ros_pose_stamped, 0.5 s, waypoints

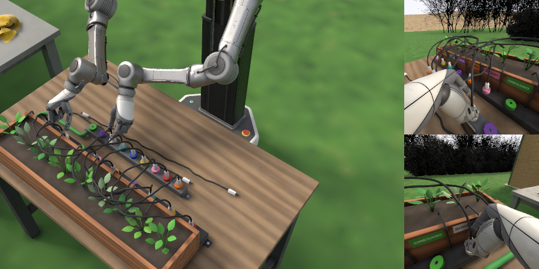R 796 -113 93, 35 41 -85, 76 -64 0, 5, tips 16 37 133, 17 67 134, 7 49 68, -11 47 61. L 696 43 92, 46 -26 -85, -50 -86 0, 9, tips 16 -33 134, 17 -68 135, 7 -47 77, -11 -45 68. Base. Camera 1334 932 1340, -52 -38 -77, -61 79 2
right_pose: {position: {x: 0.7961, y: -0.1133, z: 0.0928}, orientation: {x: -0.871, y: -0.405, z: -0.253, w: 0.116}}
right_gripper: {position: 0.0047}
right_thumb: {thumb_x: 0.0164, thumb_y: 0.0369, thumb_z: 0.1331}
right_index: {index_x: 0.0168, index_y: 0.0667, index_z: 0.1344}
right_middle: {middle_x: 0.0074, middle_y: 0.0489, middle_z: 0.0681}
right_ring: {ring_x: -0.0108, ring_y: 0.0466, ring_z: 0.0606}
left_pose: {position: {x: 0.6965, y: 0.0427, z: 0.0924}, orientation: {x: 0.929, y: -0.250, z: 0.265, w: 0.069}}
left_gripper: {position: 0.0087}
left_thumb: {thumb_x: 0.0157, thumb_y: -0.0329, thumb_z: 0.1342}
left_index: {index_x: 0.0167, index_y: -0.0685, index_z: 0.1353}
left_middle: {middle_x: 0.0073, middle_y: -0.0472, middle_z: 0.0771}
left_ring: {ring_x: -0.0108, ring_y: -0.0449, ring_z: 0.0682}
base: {forward: 0.0000, left: 0.0000, turn_left: 0.000}

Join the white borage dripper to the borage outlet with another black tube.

right_pose: {position: {x: 0.7960, y: -0.1156, z: 0.0930}, orientation: {x: -0.870, y: -0.407, z: -0.252, w: 0.116}}
right_gripper: {position: 0.0000}
right_thumb: {thumb_x: 0.0164, thumb_y: 0.0411, thumb_z: 0.1341}
right_index: {index_x: 0.0170, index_y: 0.0616, index_z: 0.1354}
right_middle: {middle_x: 0.0065, middle_y: 0.0472, middle_z: 0.0806}
right_ring: {ring_x: -0.0108, ring_y: 0.0429, ring_z: 0.0711}
left_pose: {position: {x: 0.6914, y: 0.0460, z: 0.0915}, orientation: {x: 0.928, y: -0.251, z: 0.268, w: 0.067}}
left_gripper: {position: 0.0005}
left_thumb: {thumb_x: 0.0163, thumb_y: -0.0408, thumb_z: 0.1341}
left_index: {index_x: 0.0173, index_y: -0.0589, index_z: 0.1355}
left_middle: {middle_x: 0.0063, middle_y: -0.0470, middle_z: 0.0800}
left_ring: {ring_x: -0.0109, ring_y: -0.0435, ring_z: 0.0714}
base: {forward: 0.0001, left: 0.0001, turn_left: 0.000}
